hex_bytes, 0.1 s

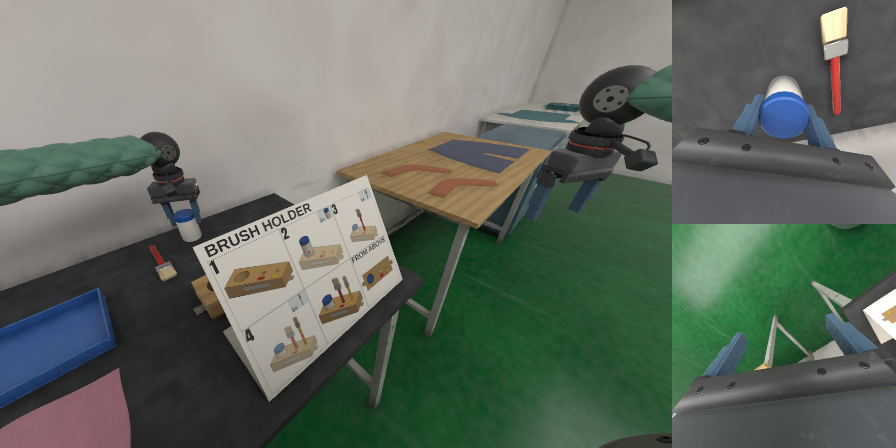R 453 256 448, 0 100 0, -96 0 -27, 110. L -447 396 630, 0 100 0, -96 0 -27, 55. Base. Camera 507, 0 55 84, 100 0 0

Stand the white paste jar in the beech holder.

8008008008008008000008D47A6769800800800980800800800
